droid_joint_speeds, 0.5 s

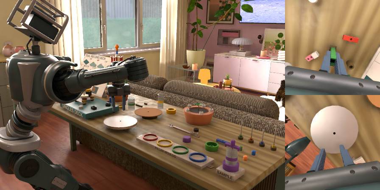R joints 115 58 -112 131 -81 81 4, 339 -211 112, 1 0 -100, 91 -42 1, 40. L joints 102 69 -115 68 -81 79 87, 473 546 48, 0 0 -100, 100 0 0, 13. Torso joints 277. Base. Camera -532 -1308 562, 66 70 -26, 73 -69 0

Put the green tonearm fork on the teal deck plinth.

[0.00, 0.00, 0.00, 0.00, 0.00, 0.00, 0.00, 0.64, 0.37, 0.23, 0.16, 0.47, -0.14, 0.47, -0.35, 0.93, 0.000, 0.000, 0.000, 0.000]
